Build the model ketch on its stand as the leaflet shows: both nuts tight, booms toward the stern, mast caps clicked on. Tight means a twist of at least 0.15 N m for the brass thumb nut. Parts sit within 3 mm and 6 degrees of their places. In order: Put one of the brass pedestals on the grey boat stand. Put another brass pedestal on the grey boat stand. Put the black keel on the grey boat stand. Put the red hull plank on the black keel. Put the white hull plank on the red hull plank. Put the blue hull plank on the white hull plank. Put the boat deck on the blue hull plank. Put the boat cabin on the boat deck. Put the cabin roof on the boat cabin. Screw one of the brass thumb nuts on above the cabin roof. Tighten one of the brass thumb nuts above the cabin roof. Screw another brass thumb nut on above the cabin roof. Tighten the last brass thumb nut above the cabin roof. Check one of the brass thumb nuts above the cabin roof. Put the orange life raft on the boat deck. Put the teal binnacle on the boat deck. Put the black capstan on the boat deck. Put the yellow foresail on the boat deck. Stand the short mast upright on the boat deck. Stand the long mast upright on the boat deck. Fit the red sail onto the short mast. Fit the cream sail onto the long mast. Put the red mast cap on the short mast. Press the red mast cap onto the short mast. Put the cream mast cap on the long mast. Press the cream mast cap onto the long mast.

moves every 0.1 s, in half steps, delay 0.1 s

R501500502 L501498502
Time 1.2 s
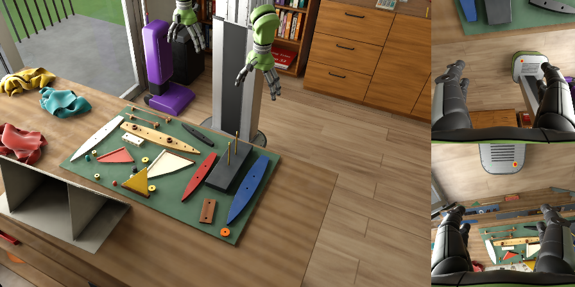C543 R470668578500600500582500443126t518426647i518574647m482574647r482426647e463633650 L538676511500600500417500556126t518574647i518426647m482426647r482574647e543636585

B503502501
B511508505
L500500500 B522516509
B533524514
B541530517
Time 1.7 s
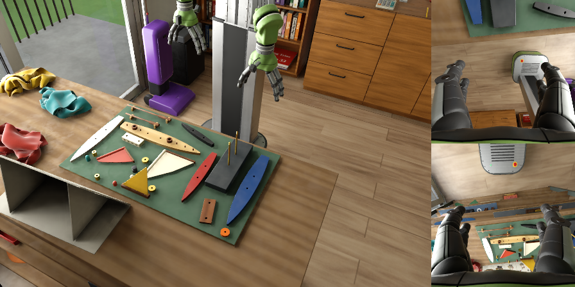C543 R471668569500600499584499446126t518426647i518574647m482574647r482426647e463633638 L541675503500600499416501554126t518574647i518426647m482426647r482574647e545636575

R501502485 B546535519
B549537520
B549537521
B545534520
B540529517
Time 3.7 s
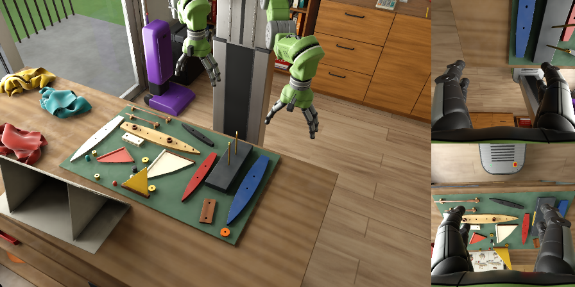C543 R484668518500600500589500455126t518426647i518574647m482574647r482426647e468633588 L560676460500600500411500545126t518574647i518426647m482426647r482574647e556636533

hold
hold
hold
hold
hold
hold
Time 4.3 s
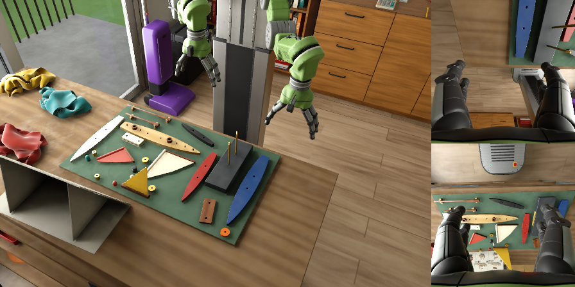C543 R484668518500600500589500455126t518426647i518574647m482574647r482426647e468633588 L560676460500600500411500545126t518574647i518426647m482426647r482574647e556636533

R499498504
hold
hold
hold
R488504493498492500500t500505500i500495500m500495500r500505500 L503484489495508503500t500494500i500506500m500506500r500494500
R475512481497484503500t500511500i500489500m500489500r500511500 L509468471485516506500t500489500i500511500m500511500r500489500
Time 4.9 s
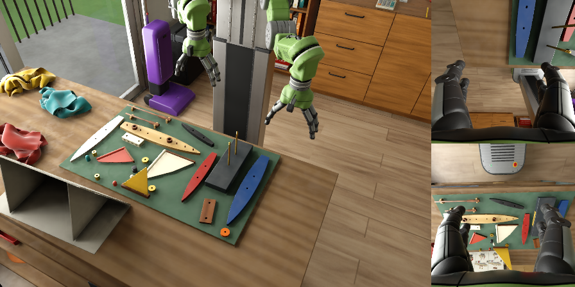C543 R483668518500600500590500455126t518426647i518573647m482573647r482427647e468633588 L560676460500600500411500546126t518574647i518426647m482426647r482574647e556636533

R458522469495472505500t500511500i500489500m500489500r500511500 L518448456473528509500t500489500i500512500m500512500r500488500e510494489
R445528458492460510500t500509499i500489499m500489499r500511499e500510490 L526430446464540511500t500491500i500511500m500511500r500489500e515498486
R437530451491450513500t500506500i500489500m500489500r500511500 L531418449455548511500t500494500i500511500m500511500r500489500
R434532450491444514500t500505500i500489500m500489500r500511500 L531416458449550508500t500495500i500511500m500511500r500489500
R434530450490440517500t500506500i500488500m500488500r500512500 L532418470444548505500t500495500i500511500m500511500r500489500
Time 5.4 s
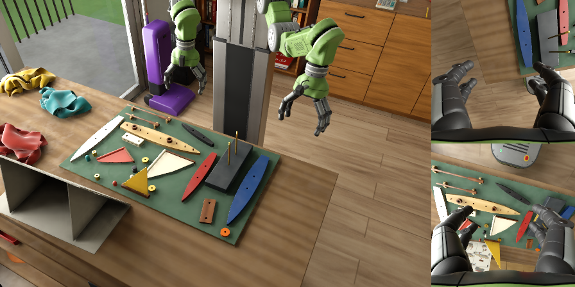C543 R469675506494600494599505489098t518442647i518555647m482555647r482445647e467637583 L566658446486595471431512572097t518558647i518445647m482445647r482555647e560637530

R435530452490438519500t500507500i500489500m500489500r500511500 L532418478443546501500t500493500i500511500m500511500r500489500
R438530455493440520500t500508500i500489500m500489500r500511500 L532418488441544496500t500492500i500511500m500511500r500489500
R440528457495440522500t500508500i500488500m500488500r500512500 L532420496438542492500t500491500i500511500m500511500r500488500
R442528456495440524500t500509500i500488500m500488500r500512500 L532420507438538488500t500491500i500512500m500512500r500488500
R444526456495440524500t500509500i500488500m500488500r500512500 L532422515437534484500t500491500i500512500m500512500r500488500
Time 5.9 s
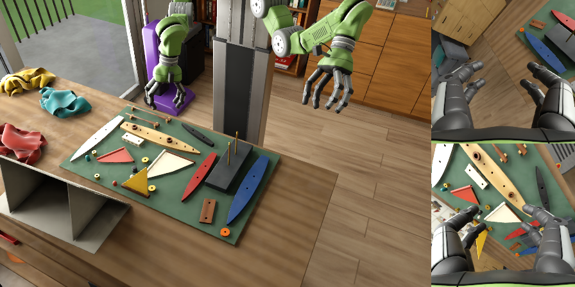C543 R452684493483597483587523543068t518453647i518538647m482538647r482462647e466640578 L574636440468569435465555576069t518546647i518462647m482462647r482538647e565642533

R445526458498440525500t500509500i500488500m500488500r500512500 L533422525434530483500t500492500i500511500m500511500r500489500
R445526460498440527500t500511500i500493500m500493500r500507500 L536422537434528481500t500489500i500506500m500506500r500494500
R447526461499442529500t500512500i500494500m500494500r500506500 L536424549436522481500t500488500i500504500m500504500r500496500
R447526461501444531500t500512500i500496500m500496500r500504500 L536430557438516480500t500498499i500503499m500503499r500497499
R445526460504444532500t500503500i500494499m500494499r500506499 L531448558449510484500t500493498i500513496m500513496r500487496
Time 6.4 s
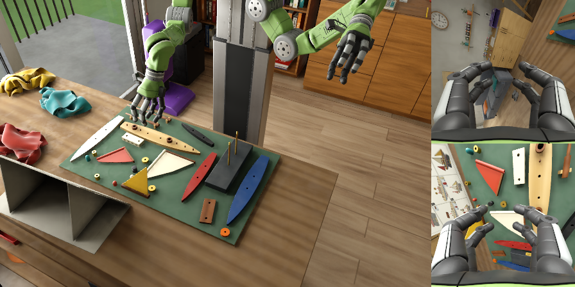C543 R437691481474592471544538581038t518470647i518524647m482524647r482476647e464643574 L584614448457528414494594534041t518530647i518474647m482474647r482526647e567648539

R445528458504444534500t500511497i500481494m500481494r500519494 L523468554462506489500t500497500i500501500m500501500r500500499
R445528458504444534500t500504500i500499500m500499500r500501500 L514490540476504493500t500496501i500497501m500497501r500503501
R442528456506446535500t500509498i500492498m500492498r500508498 L508504523486502495500t500498500i500499501m500499501r500501501
R442530454507448537500t500499501i500509502m500509502r500491502 L503506512493502498500t500498500i500497500m500497500r500503501
R440530455509448537500i500507502m500507502 Lt500499500i500498500m500498500
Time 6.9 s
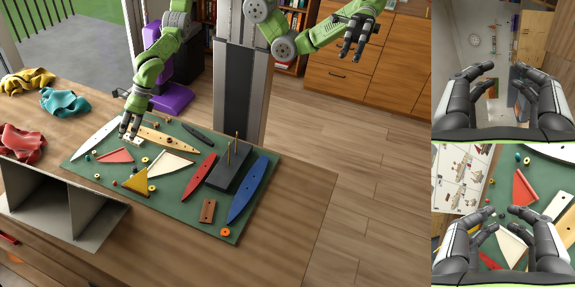C543 R422699468464585461486536592017t518481645i518514645m482514645r482486645e461645567 L589608459456509411504600508033t518526646i518477646m482477646r482523646e565651543

R437532453509448539500r500492502
R434530450510450541500 L499500502500500502500
R437530451511456536500i500501500m500501500
R440528455510462533500
R447526461507470527500
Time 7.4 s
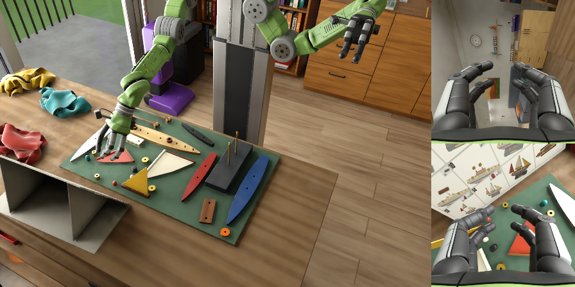C543 R404708454456576452438513578027t518478646i518522647m482522647r482478647e454644555 L589608459455508411504600508035t518526647i518475646m482475646r482525646e564651543

R460520471505478521500
R473512480504486516500
R483506488502490510500
R493502496
hold
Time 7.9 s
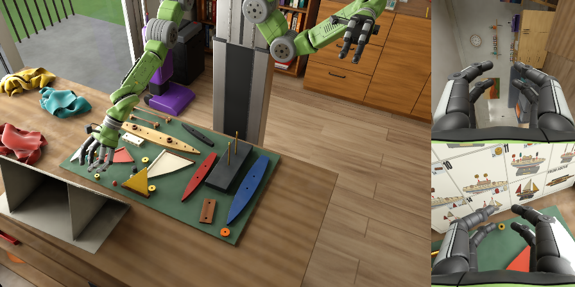C543 R395712447453571448426500567027t518478646i518522647m482522647r482478647e450643548 L589608459455509411504600508035t518526647i518475646m482475646r482525646e564651543

hold
hold
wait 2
R500500500 L499498504
hold
hold
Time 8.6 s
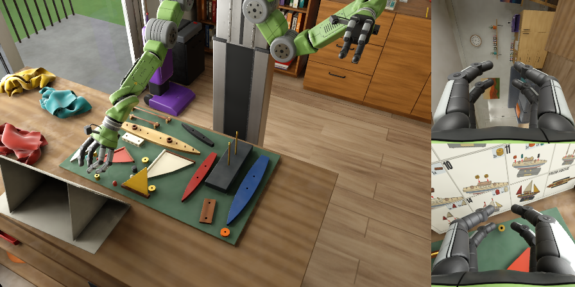C543 R396712447453571448426500567027t518478646i518522647m482522647r482478647e450643548 L589608459455509411504600508035t518526647i518475646m482475646r482525646e564651543

hold
R502514500
R506530499
R506538499
R502534500
R500528502
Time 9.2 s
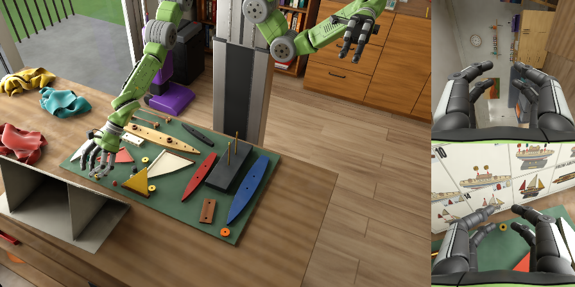C543 R396719446453571448426500567027t518478646i518522647m482522647r482478647e450643545 L589608459455509411504600508035t518526647i518475646m482475646r482525646e564651543

R501520504
hold
R499502504
hold
hold
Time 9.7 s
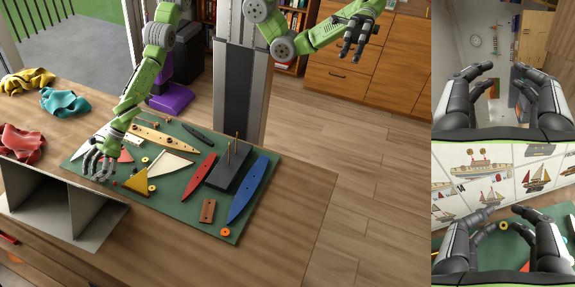C543 R396722446453571448426500567027t518478646i518522647m482522647r482478647e449643544 L589608459455508411504600508035t518526647i518475646m482475646r482525646e564651543

Rt500502500i500497500m500497500r500503500
Rt500508500i500495500m500495500r500509500
Rt500504500i500495500m500495500r500505500
Rt500505500i500495500m500495500r500506500
Rt500504500i500495500m500495500r500505500
Rt500503499i500495498m500495498r500506498
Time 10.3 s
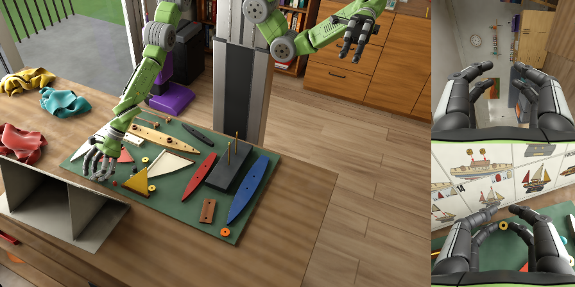C543 R396722446453571448426500567015t518485646i518516647m482516647r482483647e449643544 L589608459455508411504600508035t518526647i518475646m482475646r482525646e564651543

Rt500511496i500483493m500483493r500518493
Rt500517492i500475487m500474487r500528486
Rt500515492i500478488m500474486r500527486
Rt500508496i500488494m500479490r500522490
Rt500501499i500499499m500488495r500512495
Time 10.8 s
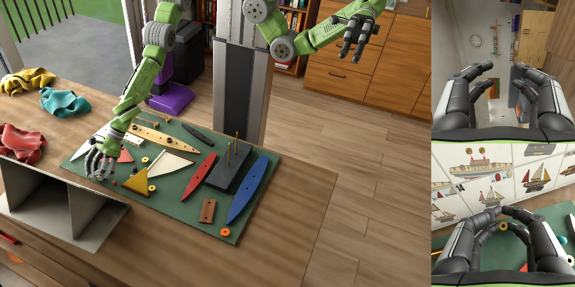C543 R396723446453571448426500567000t518493644i518504642m482513646r482488646e449643544 L589608459455508411504600508035t518526647i518475646m482475646r482525646e564651543

Rt500494502i500507503m500497499r500503499
hold
hold
Rt500504498i500495498m500488496r500511496
R500496502t500512495i500484493m500479491r500520491e500498498 Le505506497
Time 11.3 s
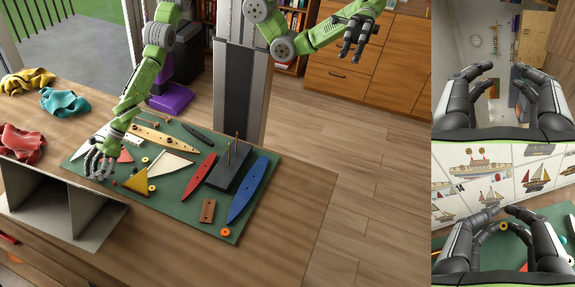C543 R396723446453571448426500567004t518489645i518509644m482514646r482487646e449643544 L589608459455508411504600508035t518526647i518475646m482475646r482525646e564651543

R500480502t500515493i500479489m500474487r500526487
R505462503t500510495i500485492r500525488
R525454508500496500500t500504498i500494497m500484493r500516493
R551456516500492500500t500496501i500505501m500494498r500506498
R577456522502488500500t500494502i500508503m500497499r500503499
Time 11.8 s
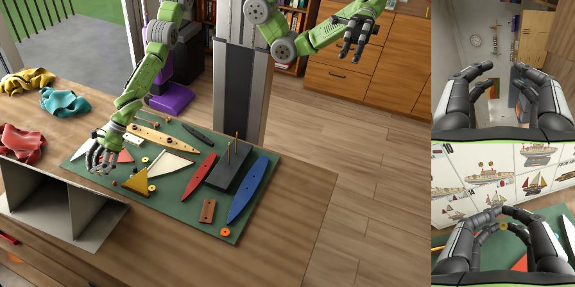C543 R402714447454571447424500565000t518492644i518505643m482513646r482487646e453644551 L589608459455509411504600508035t518526647i518475646m482475646r482525646e565652543

R594458525502486500500
R601460527501484498500t500503499i500496499m500488496r500512496
R604462529501480498500t500512495i500484492m500479490r500521490
R606464528502478500500t500516492i500478487m500472485r500528485
R603466527502478500500t500511495i500485492m500474487r500525487
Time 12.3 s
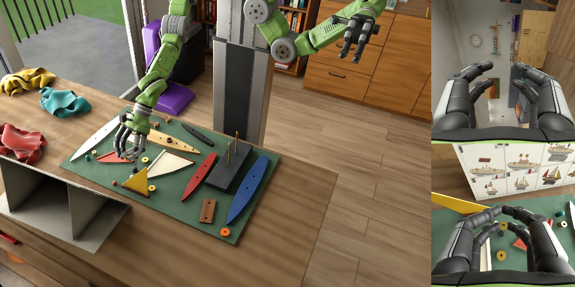C543 R430703454464572441414499551000t518493643i518504642m482513646r482488646e463646567 L589608459455508411504600508035t518526647i518475646m482475646r482525646e565652543

R603468527501478498500t500503498i500494497m500483492r500517492
R606468528501476498500t500496502i500504502m500493498r500507498
R606468528501476498500t500493502i500508503m500497499r500503499
R606468528500476498500t500495502
R606470528500476498500t500503498i500497498m500488495r500511495
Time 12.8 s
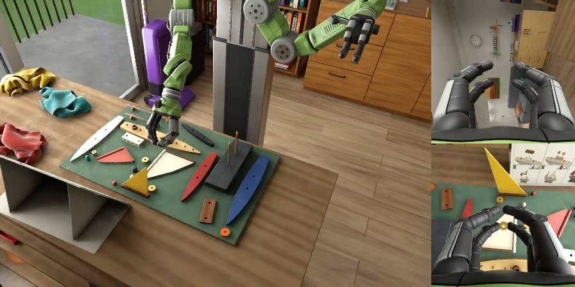C543 R459695461478573435405500532007t518487645i518510645m482514646r482487646e468645579 L589608459455508411504600508035t518526647i518475646m482475646r482525646e565652543

R606470528500476498500t500511495i500485493m500479490r500521490
R606472530500476500500t500517491i500476487m500471484r500529484
R606474530498476500500t500513493m500471484
R607474528498478499500t500506497i500491495m500479490r500521490
R607476528498480499500t500499501i500501501m500489496r500511496
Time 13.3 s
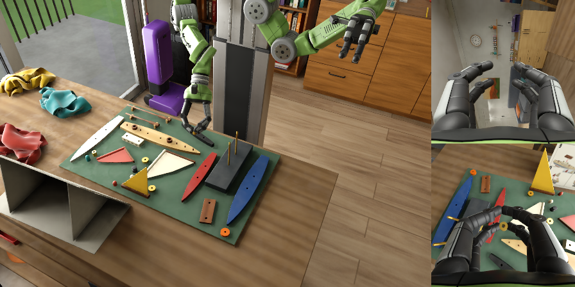C543 R488687469492572431401500511000t518493643i518504642m482513646r482488646e469643585 L589608459455508411504600508035t518526647i518475646m482475646r482525646e565652543

R606480528498480499500t500494502i500509503m500497499r500503499
R604484529498482499500t500494502i500508503
R590492524498486499500t500499500i500502501m500492497r500508497
R573500520498488499500t500510496i500487494m500480491r500519491
R549510515500492500500t500519491i500474486m500469483r500530483
